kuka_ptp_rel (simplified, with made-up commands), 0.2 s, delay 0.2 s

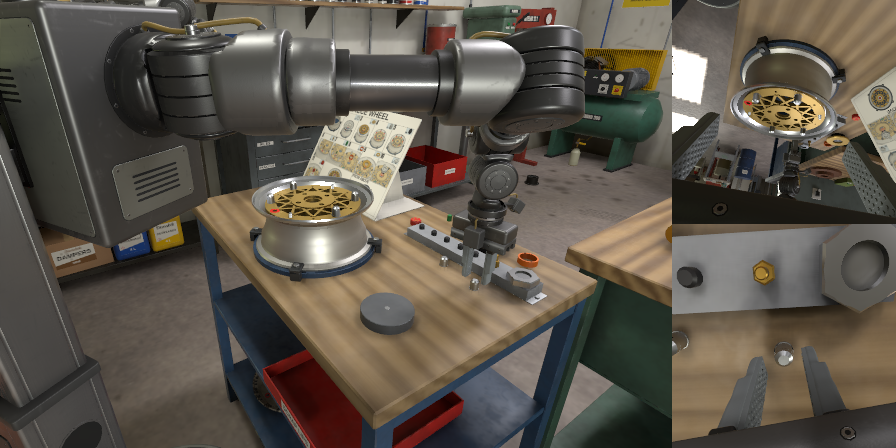R joints 95 67 -121 91 -64 2 -47, 446 -554 35, 0 0 -100, -34 -94 0, 32. L joints 104 33 -92 89 -66 41 51, 535 110 307, -21 -60 -77, 94 -33 0, 110. Torso joints 797. Base. Camera -295 -621 477, 80 42 -43, 46 -89 -1

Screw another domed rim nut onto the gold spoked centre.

R: PTP_REL {A1 -0.48, A2 -0.11, A3 -0.02, A4 -0.25, A5 0.47, A6 -0.07, A7 -0.10}
L: PTP_REL {A1 0.00, A2 0.02, A3 0.02, A4 0.06, A5 0.00, A6 -0.02, A7 0.04}
